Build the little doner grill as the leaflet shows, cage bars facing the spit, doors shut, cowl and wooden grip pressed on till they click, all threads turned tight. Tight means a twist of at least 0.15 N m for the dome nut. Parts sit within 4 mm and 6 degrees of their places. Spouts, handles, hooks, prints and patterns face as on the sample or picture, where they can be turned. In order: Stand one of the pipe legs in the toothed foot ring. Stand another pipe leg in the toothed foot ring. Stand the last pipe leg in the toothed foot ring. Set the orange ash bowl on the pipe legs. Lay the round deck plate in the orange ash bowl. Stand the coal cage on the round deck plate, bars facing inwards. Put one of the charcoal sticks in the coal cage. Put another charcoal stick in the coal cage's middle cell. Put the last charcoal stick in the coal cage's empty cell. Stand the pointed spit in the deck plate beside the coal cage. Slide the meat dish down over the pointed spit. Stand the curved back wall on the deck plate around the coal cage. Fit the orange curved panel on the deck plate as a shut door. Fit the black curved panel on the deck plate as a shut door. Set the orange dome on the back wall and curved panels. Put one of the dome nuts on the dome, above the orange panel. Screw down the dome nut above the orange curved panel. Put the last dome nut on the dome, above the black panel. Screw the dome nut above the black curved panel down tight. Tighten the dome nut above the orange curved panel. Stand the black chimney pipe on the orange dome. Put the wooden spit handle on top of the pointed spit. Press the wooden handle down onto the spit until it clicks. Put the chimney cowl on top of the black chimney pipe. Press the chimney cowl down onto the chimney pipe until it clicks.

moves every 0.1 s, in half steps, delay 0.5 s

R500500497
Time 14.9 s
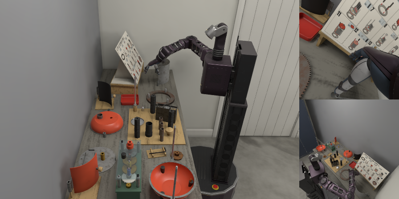C532 R510713690500600500402500519081t513490603i518589604m503590605r489590602l476588586e584666731

hold
Ri501500500r500491501l500498501
R501498499m501500500r500464495l502480506
Ri502500500m502500500r502447472l505455497
Rr502458456l506449473
Rr502482464l503470461
Rl502491469
Rl500500489
Rt500501500i500499500m500499500r500500496l500500496
R501488493501496501500t500512501i500485501m500488500
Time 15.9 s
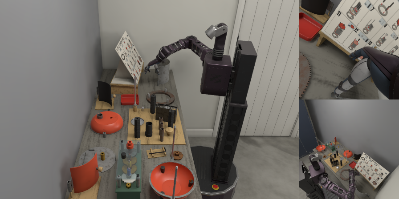C532 R510713690500600500402500519081t513490603i519589604m504590605r490551595l479564591e584666731

R500472486501492501500t500512501
R499454467503484503500t500514501i500488500m500488500
R497440443506474506500t500513500i500489500m500488500
R497436426506468508500t500512500i500490500m500488500
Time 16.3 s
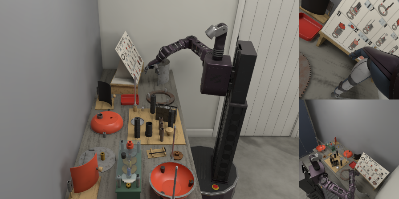C532 R510713690500600500402500519081t513489603i520589604m505590605r491533559l482532552e584666731

R497438421506466508500t500505500i500495500m500493500
R498450434504472507500t500504500i500497500m500495500
R498466453501480504500t500505499i500497499m500497499
R500480472500488503500t501522495i499488498m500490497r500501498l501501498
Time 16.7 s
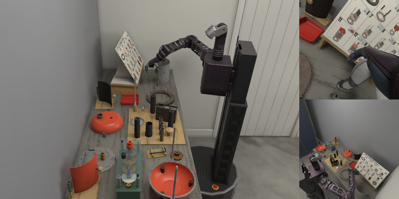C532 R510708687499600501401499513061t513502605i520574605m505577605r492533556l482533550e583664730

Rt500507499i500496500m500496499r500501499l501500499
Rt500495501i500503501m500501501r500500501
Rr500500501l500500501
Rm500503501
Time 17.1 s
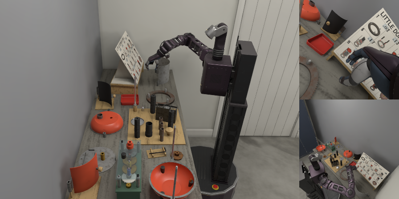C532 R509697673493600504401493491041t513512605i520565605m505566605r492533556l482533550e577659727

hold
hold
R500500497
hold
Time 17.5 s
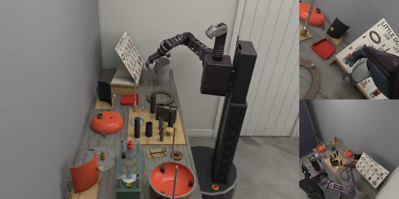C532 R509694670491600504401492486026t513522603i520560605m505561604r492534555l482533549e575658726

R501498496
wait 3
B500501500
B498506500
R500500497 B494515500
B490526500
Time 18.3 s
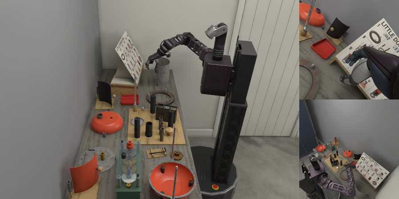C532 R509694669491600503401492486036t513515604i520563605m505564605r492534556l482533550e575658726

B486535500
B482545500
B479552500
B477558499
B476561499
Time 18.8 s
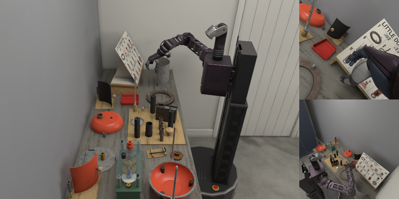C532 R509694667492600503401492486036t513515604i520563605m505564605r492534556l482533550e575658723

B475565500
B475565500
B475565500
B476561499
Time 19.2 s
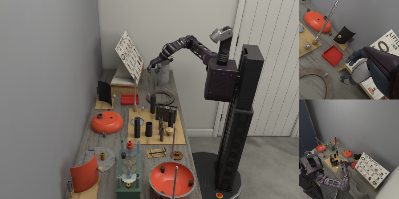C532 R513694648492600503401492486036t513515604i520563605m505564605r492534556l482533550e579658705

B477558500
B480551500
B483544500
B486535499
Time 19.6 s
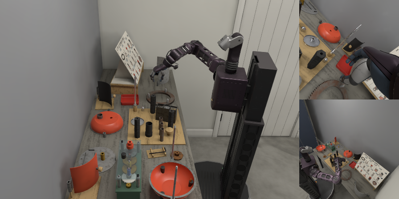C532 R518694620492600503401492486036t513515604i520563605m505564605r492534556l482533550e584658677

B490526500
B494516500
hold
hold
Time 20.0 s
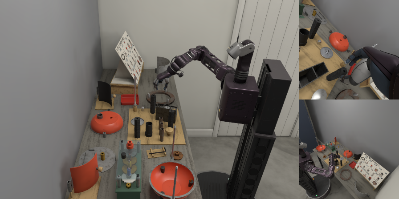C532 R523694594491600504401492486036t513515604i520563605m505564605r492534556l482533550e589658651

hold
hold
hold
hold
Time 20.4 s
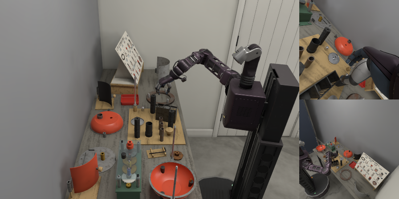C532 R525694582491600504401492487036t513515604i520563605m505564605r492534556l482533550e591658639

hold
hold
R500506486500494500500
R500516472501486499500
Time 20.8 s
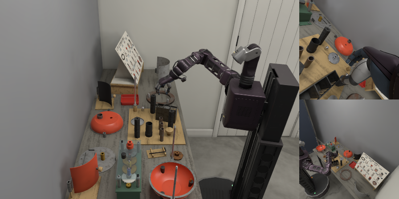C532 R525694583492600503401492487036t513515604i520563605m505564605r492534556l482533550e591658639

R500530452501478496500
R498542439503472494500
R496552425503468494500
R494560418500466494500
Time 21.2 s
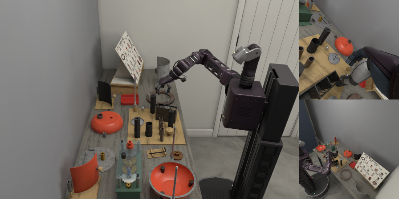C532 R525694582491600503401492486036t513515604i520563605m505564605r492534556l482533550e591658639

R494560426499468493500
R494556441496472493500e466524477
R496546465494480494500
R499534484496486496500
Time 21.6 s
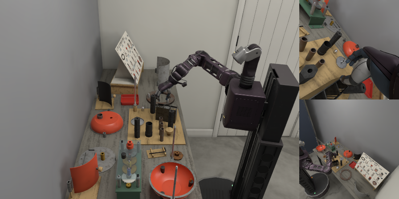C532 R524701573494600504405495470036t513515604i520563605m505564605r492534556l482533550e586660636

R501518496
hold
R501498499500500500500
R501498499
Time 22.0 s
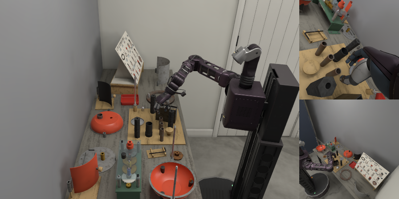C532 R523713559498600501413499451036t513515604i520563605m505564605r492534556l482533550e576665630

hold
R500506500
R496516501
R496528501
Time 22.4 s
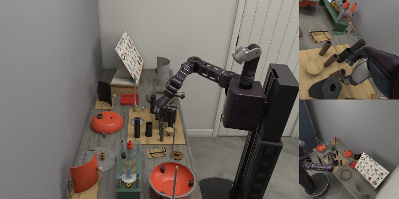C532 R523716558500600500415500447036t513515604i520563605m505564605r492534556l482533550e575668630

R499536501
R500536500
R500532500
R500522497500500500500
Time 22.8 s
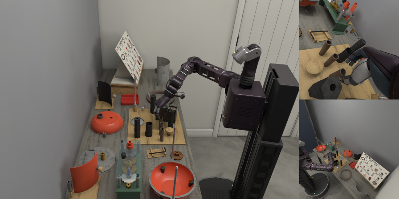C532 R523717558500600500415500447036t513515604i520563605m505564605r492534556l482533550e575668630

hold
hold
hold
Rt500505500i500495500m500495500
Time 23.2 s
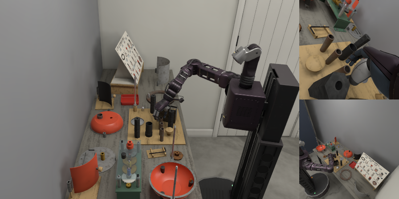C532 R522724559500600500415500447036t513515604i520563605m505564605r492534556l482533550e575672630

hold
Rt500505500i500495500m500495500
Rt500504500i500494500m500495500
Rt500504500i500494500m500495500
Rt500504500i500494500m500495500
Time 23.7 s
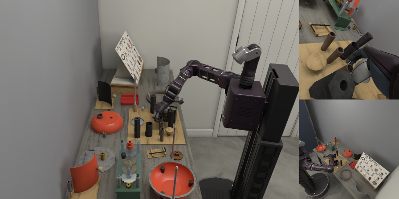C532 R522726559500600500415500447035t513515604i520563605m505563605r492534556l482533550e575674629

Rt500504500i500494500m500495500
Rt500499500i500499500m500495500
Rm500495500
Rt500506499i500496499m500499499
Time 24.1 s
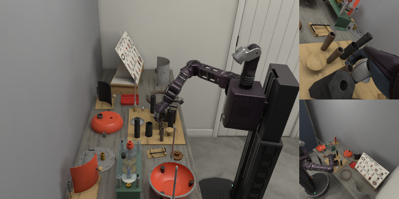C532 R522726559500600500415500447022t513521605i520556606m505556605r492534556l482533550e575674629

Rt501513497i499493498m500498498r500500498l500500498
Rt500511498i500495499m500500499
Rt501510498m500498499r500500497l501500498
Ri499494498m500497499l501500498
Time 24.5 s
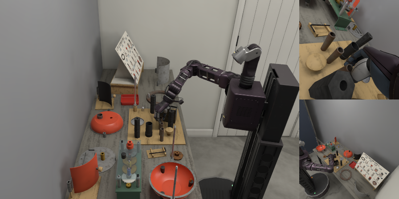C532 R522726559500600500415500447018t513521605i520552606m505551606r492534556l482533550e575674629

Rr500500498
Rr500500498l500500498
hold
R501496499t503509497r500500498l500500498
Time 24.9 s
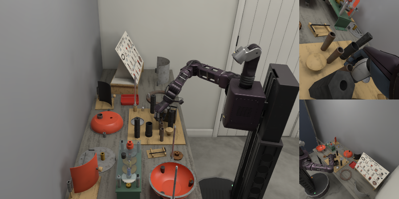C532 R522726559500600500415500447015t512524605i521552606m505552605r492534554l482533548e575674629

R501482499
R501468499
R500462497t502509498r500501498l500501499
R500464497
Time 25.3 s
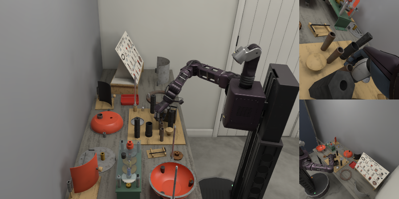C532 R522726559500600500415500447015t512524605i520551606m505552605r492534551l482533546e575674629

R501476499t501510498i498493498l500501499
Rt502511497i498492497m500496498r500501499l500501499
Rt502513497m500495498
hold
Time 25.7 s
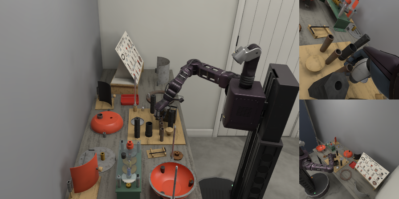C532 R522722559500600500415500447015t513524604i520551606m505551605r492534550l482533545e575672630

Rr499501499
R501490499500502500500
R501474504500508500500e503480500
R501454516500512500500e513470510
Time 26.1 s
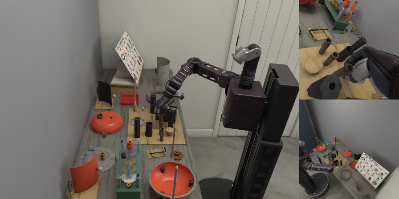C532 R522718559500600500415500447015t513524604i520551606m505551605r492535548l482535543e576670630

R500434531500516500500e521460513
R499422550500516500500
R499422564500516497500
R495424576499514499500
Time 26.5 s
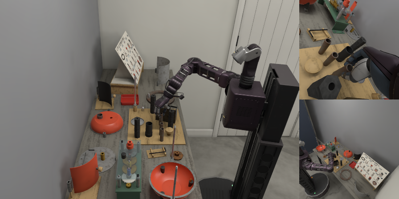C532 R522717559500600500415500448014t513524605i520551605m506551605r491536547l482535543e576669630

R492432585500514500500
R487444592500512500500
R486458596500512500500
R482472603500512500500
